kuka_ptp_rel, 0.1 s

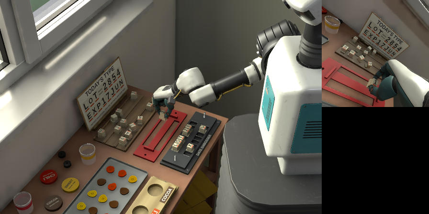R joints -32 45 107 3 -49 65, 308 -469 88, 1 -2 -100, 84 -55 2, 6, tips 15 31 124, 15 61 126, 7 44 64, -10 41 57, -21 41 52. Torso joints 411. Base. Camera 333 821 1275, -1 -74 -67, -100 2 -1

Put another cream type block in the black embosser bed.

PTP_REL {A1 -4.00, A2 -0.55, A3 2.69, A4 -3.85, A5 0.32, A6 2.77}
GRIP(0.0)
